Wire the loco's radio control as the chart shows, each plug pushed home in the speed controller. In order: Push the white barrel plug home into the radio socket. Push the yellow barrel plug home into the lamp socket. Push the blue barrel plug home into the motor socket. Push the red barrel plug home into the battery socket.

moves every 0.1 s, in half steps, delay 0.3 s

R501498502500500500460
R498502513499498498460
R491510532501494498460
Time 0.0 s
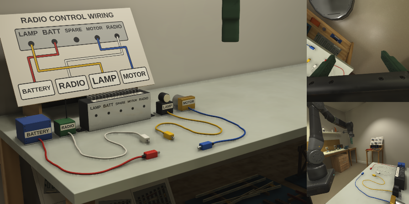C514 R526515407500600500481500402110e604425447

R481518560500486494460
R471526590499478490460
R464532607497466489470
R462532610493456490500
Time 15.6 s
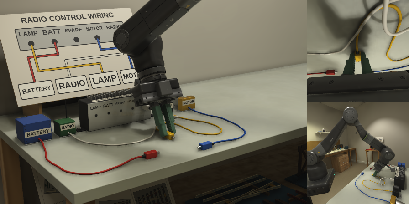C514 R507585506523589461586500551013e545463493

R497452497500528500500
R493442496500558500500
R484442496500578500500
R471450494500586500500
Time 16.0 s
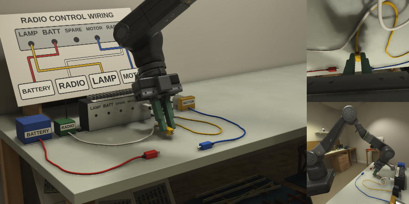C514 R507580506521589460588500547013e546461493

R461464495500586500500
R457474496500586500500
R453484498501586502500
R453490498501586502500
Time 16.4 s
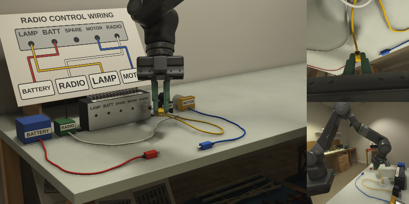C514 R502569505495589455599500489013e556451493

R456494499500584500500
R458496500500584500500
R461498502501580502500
R466498504500576500500
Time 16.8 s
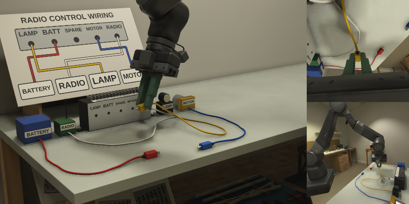C514 R492566505468589467572500430013e562445489

R470500505500568500500
R472500504501562502500
R476502503500556500500
R478502505500550500500
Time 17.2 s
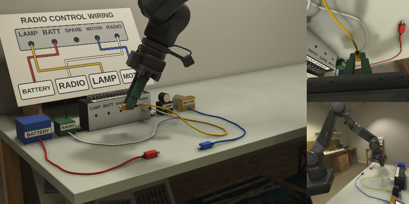C514 R483566506456589491520500402013e562443482

R481504506500548500500
R481504506501548502500
R478506509501550502500
R476510511500554500500
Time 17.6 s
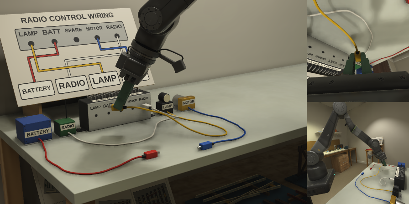C514 R477567507456589509480500402013e559444475

R477518520500562500500
R480528529501570502500
R483530532501560502500
R487526527501538502500
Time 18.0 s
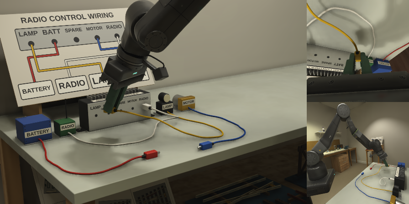C514 R472569509463589526443501418013e553448472

R493516519501518502500
R499506509
hold
hold
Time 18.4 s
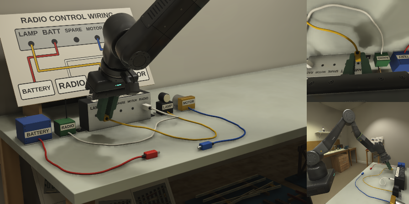C514 R468575515475589538417500444013e544457473

R497498505
R493500511
R493500512
R495498510
R495498510
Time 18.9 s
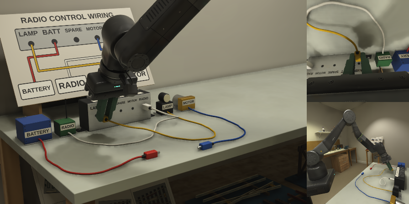C514 R468576516474589538417500445013e543458473

R495498510
R495498512
R491498513
R490498516
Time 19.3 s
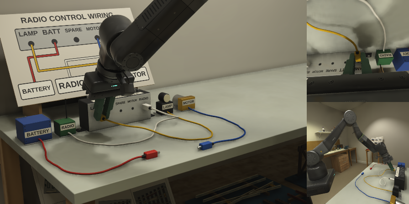C514 R466576519475589538417500445013e542460475

R488498516503500503500
R490498516
hold
hold
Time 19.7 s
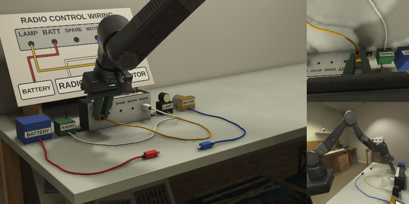C514 R465576520476589538417500445013e541461475

R493498511
R491498513
hold
hold
R496498507
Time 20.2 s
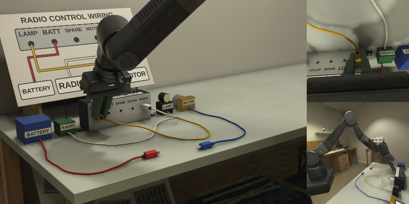C514 R464576521475589538417500445013e541461476

R499498502501500502500
R502496499
R502496499500500500500
hold
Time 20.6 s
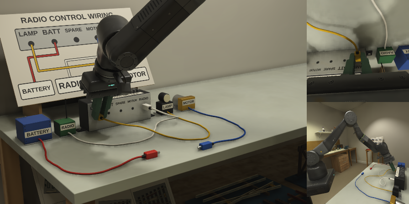C514 R464576521475589538417500445013e541461476

hold
R502496499500500500517
hold
hold
hold
